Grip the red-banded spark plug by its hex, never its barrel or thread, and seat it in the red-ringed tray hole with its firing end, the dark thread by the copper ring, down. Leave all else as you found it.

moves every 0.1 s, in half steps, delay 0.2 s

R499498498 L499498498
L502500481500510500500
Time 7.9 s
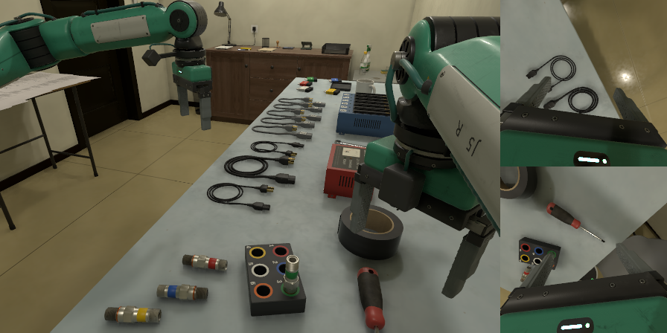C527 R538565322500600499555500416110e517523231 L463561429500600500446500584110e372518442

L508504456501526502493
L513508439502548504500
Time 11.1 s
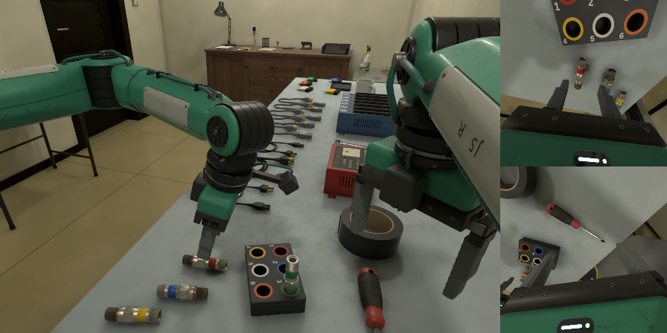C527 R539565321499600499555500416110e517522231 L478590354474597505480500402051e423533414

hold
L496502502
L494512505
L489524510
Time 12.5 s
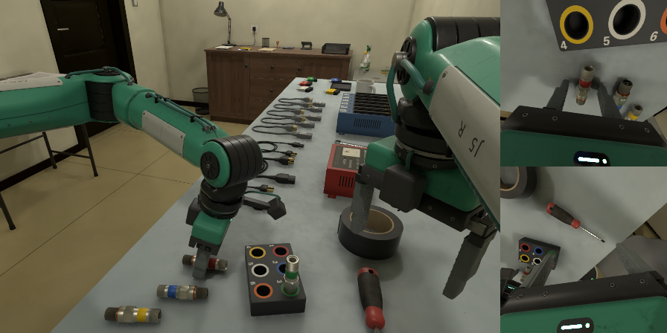C527 R539565321499600499555500416110e517522231 L474603357475597505480499402051e420541418

hold
hold
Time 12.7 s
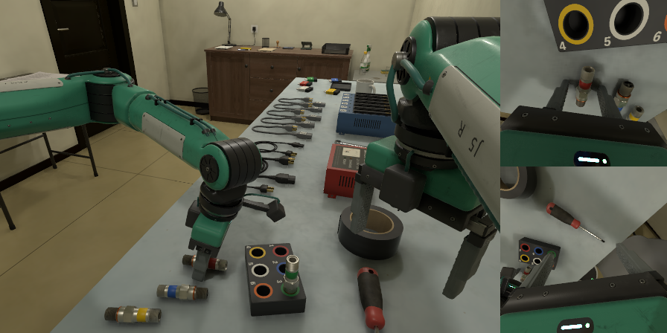C527 R539565321499600499555500416110e517522231 L474604357475597505480499402051e420542418

hold
L496496500
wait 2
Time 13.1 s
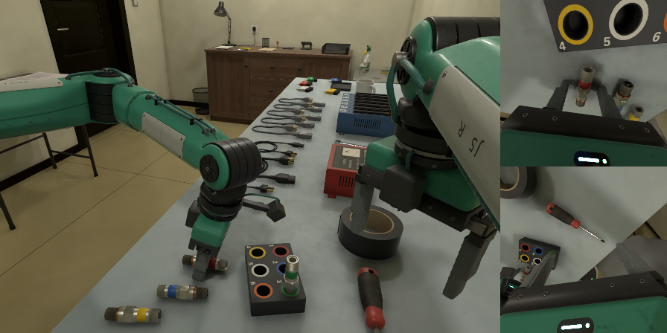C527 R539565321499600499555500416110e517522231 L474604357475597505480499402051e420542418

hold
L498498501500500500460
L498498501500500500460
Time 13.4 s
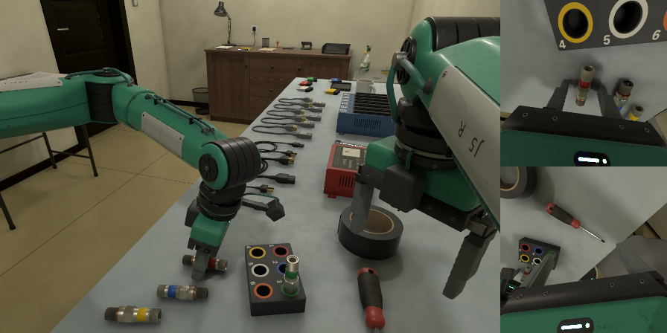C527 R539565321499600499555500416110e517522231 L474604357475597505480499402051e420542418

L498498501502500499464
hold
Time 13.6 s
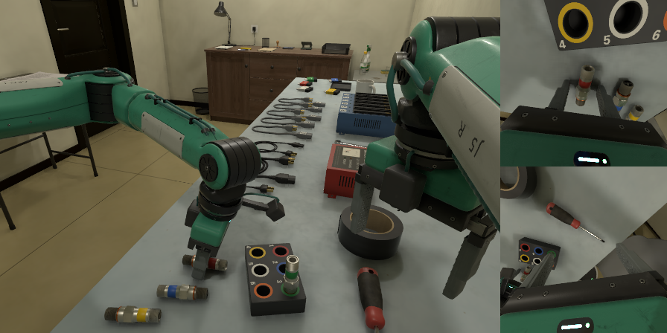C527 R539565321499600499555500416110e517522231 L474604357475597505480499402047e420542418

L498492501
L500470500499498494500e497480504
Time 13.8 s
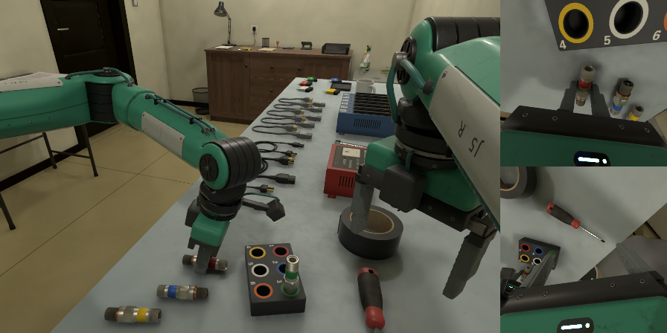C527 R539565321499600499555500416110e517522231 L474604357475597505480500402024e420542418

L506446499500496487500
L513442499501494475500
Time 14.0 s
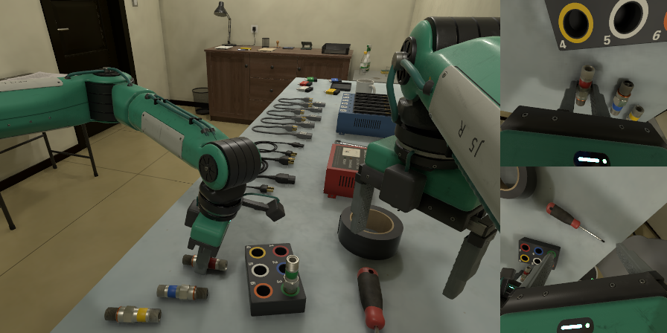C527 R539565321499600499555500416110e517522231 L474604357475597505480500402024e420541418

L518450500503490468500
L523456502504490463500
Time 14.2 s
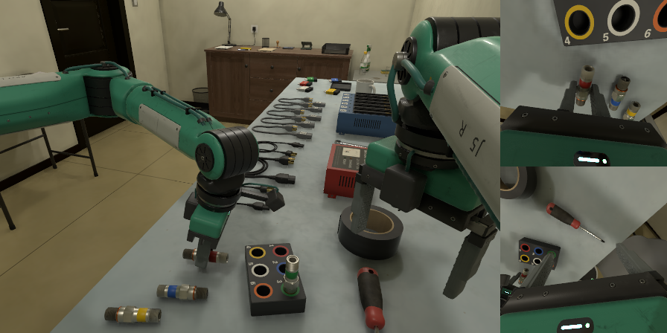C527 R539565321499600499555500416110e517522231 L475599357479598505482501402024e419538419

L526460503504490461500
L528464502504490461500
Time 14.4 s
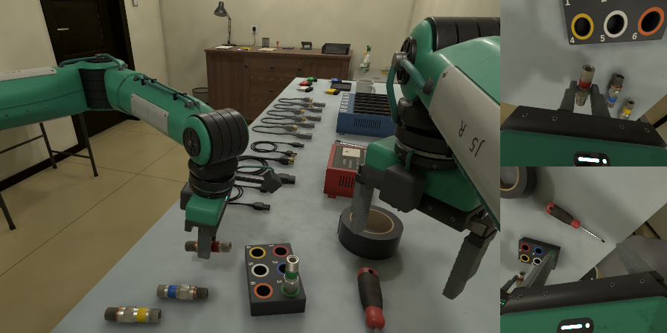C527 R538565321499600499555500416110e517522231 L477594357490599505485504401024e417535421

L529468502504490461500
L533470500504490461500
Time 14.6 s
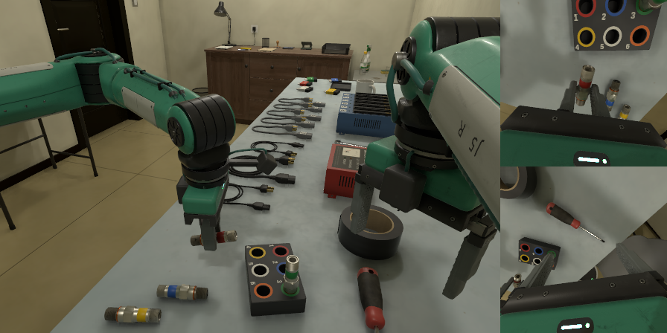C527 R539565321499600499555500416110e517522231 L480590357504600507489507401024e415532422

L533472500504490461500e488486508
L534476502504490461500e490492507
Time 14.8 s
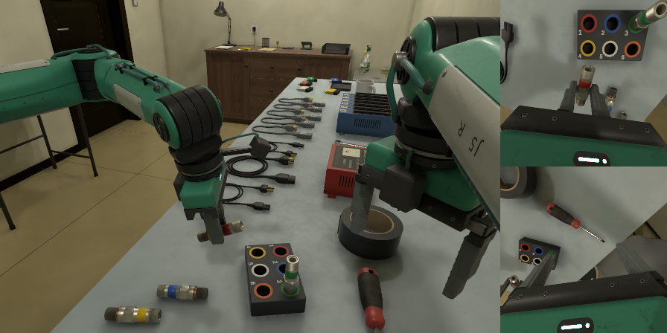C527 R538565321499600499555500416110e517522231 L483586358518598509494510401024e413531424

L534478502504490461500
L534480502504490461500
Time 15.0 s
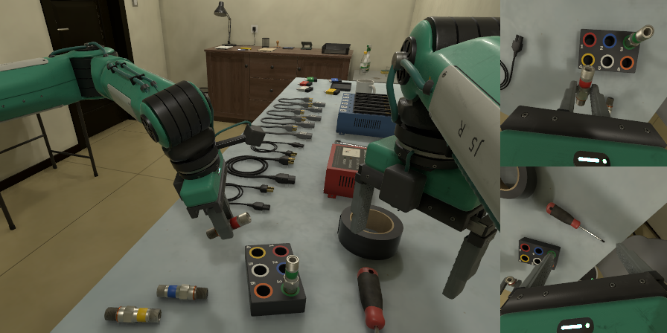C527 R539565321499600499555500416110e517522231 L487584357531595511500511401024e412530424

L534484502504490463500
L535486504504490461500
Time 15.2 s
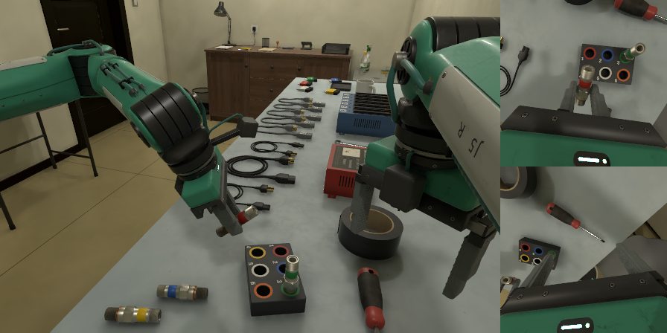C527 R539565321499600499555500416110e517522232 L490582358540591512504512401024e411529425

L532490503504490461500
L530492503504490461500
